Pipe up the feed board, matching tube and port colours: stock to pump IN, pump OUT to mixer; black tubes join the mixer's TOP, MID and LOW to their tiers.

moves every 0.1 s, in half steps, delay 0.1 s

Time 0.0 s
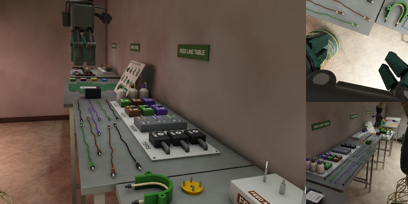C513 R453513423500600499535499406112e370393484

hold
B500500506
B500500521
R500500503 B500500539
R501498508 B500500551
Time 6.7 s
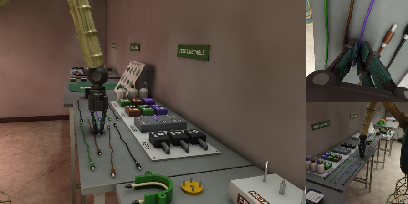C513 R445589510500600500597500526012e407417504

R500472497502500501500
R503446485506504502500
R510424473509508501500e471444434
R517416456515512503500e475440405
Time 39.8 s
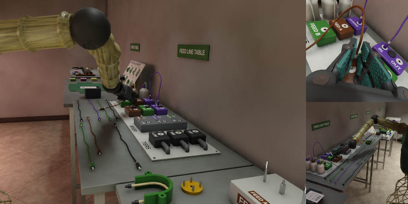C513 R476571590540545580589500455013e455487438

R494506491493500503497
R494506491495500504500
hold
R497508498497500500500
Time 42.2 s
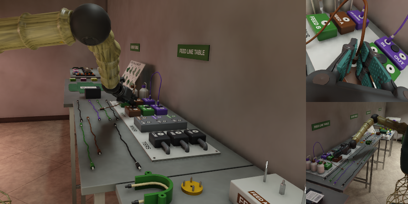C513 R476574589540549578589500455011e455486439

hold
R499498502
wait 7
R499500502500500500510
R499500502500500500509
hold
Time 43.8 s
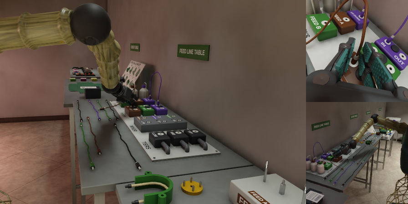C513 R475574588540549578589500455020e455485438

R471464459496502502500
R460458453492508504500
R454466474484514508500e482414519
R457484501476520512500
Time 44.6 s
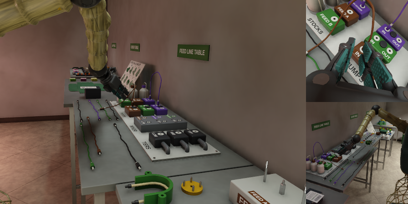C513 R461565584545569557578501437020e446453457

R472506532478524521500
R472506532479522519500
R473506530480522520500
R473506530481524523500
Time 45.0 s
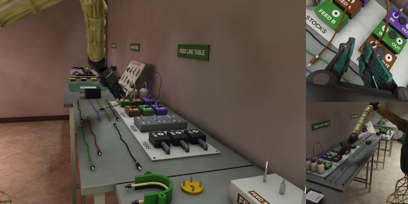C513 R456567591542583537566500425020e438443477

R474508528482524522500
R473508527484522523500
R473508527485522524500
R473510527487522525500
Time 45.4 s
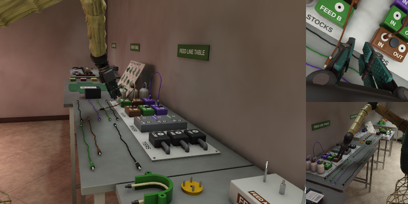C513 R450568597532593519551500414020e436445489

R473512527487522525500
R472514524488522526500
R472522524488522526500
R474530523491520523500
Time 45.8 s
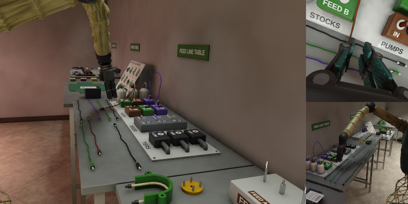C513 R444571603515599506536500407020e438454497

R480540518494516518500
R490544510497510510500
R495534504499504504500
R497520500
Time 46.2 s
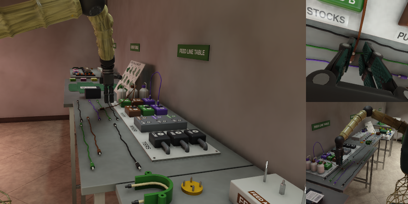C513 R440580606504600500526499403020e440462502

R500506500
hold
hold
R498500499501500498500
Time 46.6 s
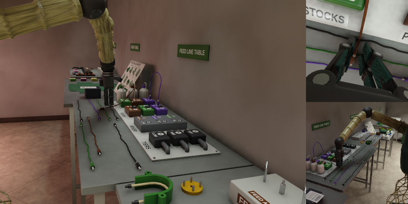C513 R440582606504600500526500403020e440463502

R491502499503498492500
R485504497505494484500
R481510496508492476500
R479518495509492474500
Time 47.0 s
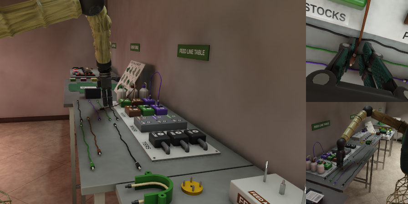C513 R438583606515599505529500404020e437457504

R487520498505494484500e476476527
R498520499e490496517
R504516501
R504510501
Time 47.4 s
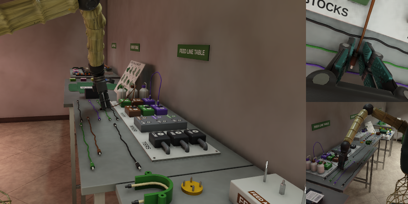C513 R436587605522597507532500405020e434455508

hold
hold
R500504500500500500491
hold
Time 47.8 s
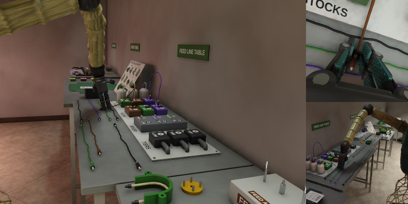C513 R436588605521597507532500405020e434455508

hold
R500502500500500500497
hold
hold
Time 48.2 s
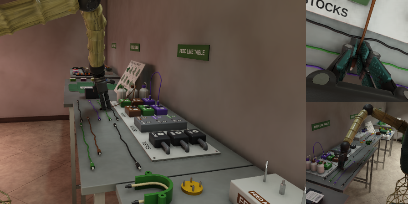C513 R436588605521597508532501405012e434455508

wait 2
R500490500
R502474501500500497500
R513450507501500491500
R524430515506498485500
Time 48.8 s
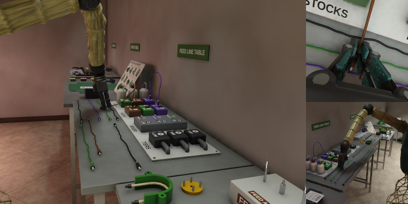C513 R437584606523597508532500405012e433451506

R538426523509496477500
R549430528509496470500
R554438534511496468500
R557446537512494467500
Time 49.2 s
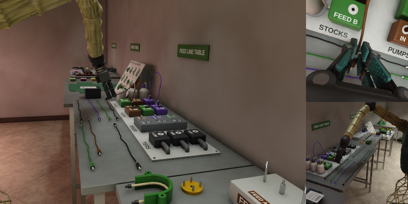C513 R446568611540590515535500406012e426441507

R561460535512494467500
R565470537513494468500
R568482539515496466500
R572488540515496466500
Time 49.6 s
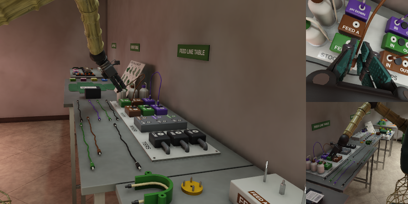C513 R460560619560576525539500408012e421438513

R571494542515494466500
R574502541515494466500
R569514538515494469500
R560526533516496472500
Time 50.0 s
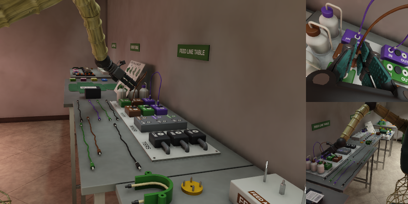C513 R476559628575557535542500409012e421446521

R541534522511498478500
R519538511508498486500
R506530502
R501518498
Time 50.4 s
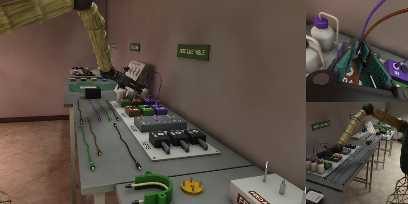C513 R483566632581544540544500410012e423455525

R500506500501500498500
hold
R500502500
Re505506496
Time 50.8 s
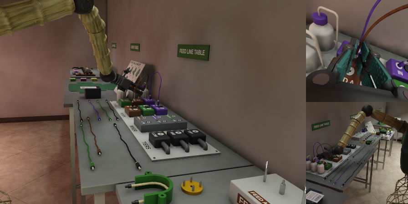C513 R484567632581543540544500410012e424456525

hold
hold
R502504504
R505508506
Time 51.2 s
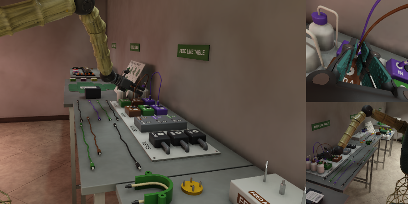C513 R484568632581543540544500410012e424457525

R502512504
R496512499
R494510498
R494508498497500500500
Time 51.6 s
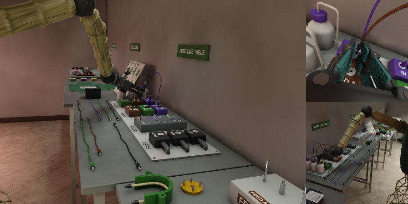C513 R484570633581543540544500410012e424459526

R492506497498500503500
R486506495496500505500
R485506494497500508500
R486506495496500509500
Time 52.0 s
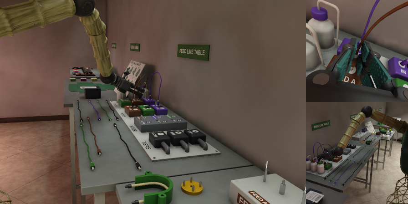C513 R483570632581544539544500410012e424458526

R486508495
R487508493495500506500
R492508497
R498508499498500503507
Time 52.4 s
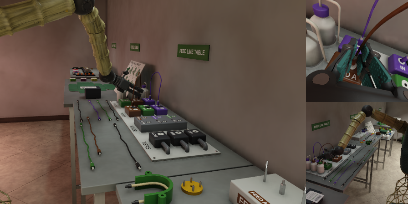C513 R481570631579548538544500410012e424456526

hold
hold
hold
hold
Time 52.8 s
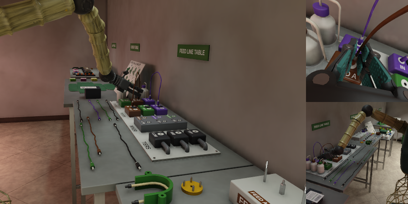C513 R481571631579548538544500410012e424456525

hold
hold
R498508499499500502490
hold
hold
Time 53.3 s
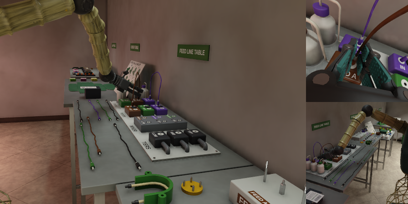C513 R481571631579548538544500410012e424456525

hold
R498514499
R498526499499500504500
R498534499
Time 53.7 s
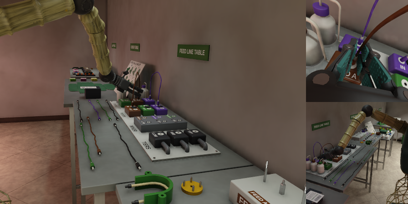C513 R481572631579548538544500410011e424457526

R498538499496498505500
R498546499
R498548499495500506500
R498530499
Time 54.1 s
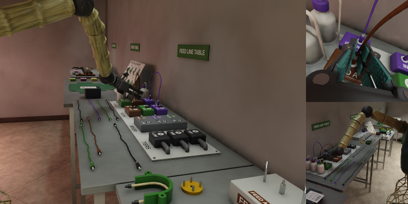C513 R481573631579548539544500410012e424459526

R500514500498500503500
R500504500499500502500
R500496500
R502494501500500500500
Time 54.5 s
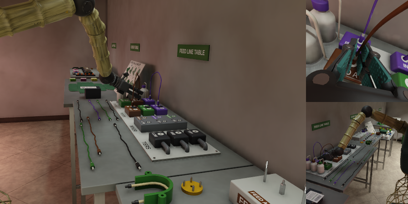C513 R481573631578549538544500410011e424458526

hold
hold
hold
R500498500500500500500
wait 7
R500500500500500500510
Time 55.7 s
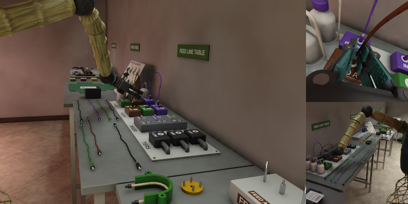C513 R481573631578549538544500410011e424458526

R500500500500500500509
hold
hold
R496498499
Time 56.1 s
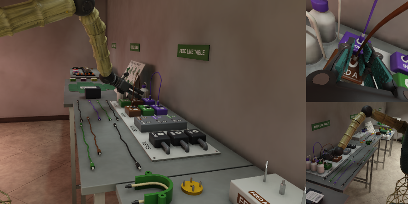C513 R481573631578549538544500410021e424458526

R485486494501500498500
R469472485
R449460475499504502500
R433452469496510505500
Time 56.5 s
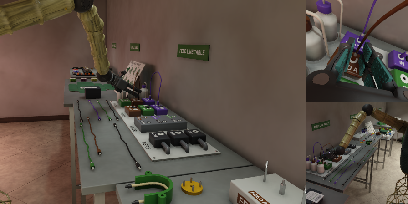C513 R475568628579549538543500410021e422451524

R430454471493520513500
R435462477493528517500e468456504
R446472483493532520500
R455480487492534521500
